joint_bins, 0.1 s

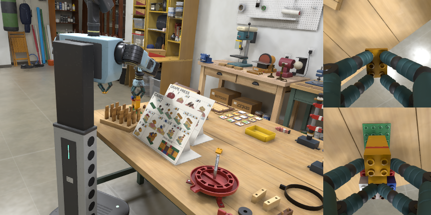R joints 67 1 -81 48 67 -73 -88, 565 8 910, 8 9 -99, -71 70 1, 28, tips 19 -22 131, 19 23 130, -19 7 126, -19 -6 126. L joints 70 54 -88 110 73 -80 -9, 428 204 950, 0 0 -100, -39 92 0, 8, tips 19 11 130, 19 -13 130, -19 -12 129, -19 12 130. Torso joints 806. Base. Camera -1129 -950 1501, 86 38 -33, 43 -90 7

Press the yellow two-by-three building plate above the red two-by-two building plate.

128 129 128 131 128 127 129 88 128 124 128 128 132 128 128 134 129 128 121 129 128 128 128 129 128 128 128 0 128 128 128 128 128 128 128 128 128 128 128 128 128 128 128 128
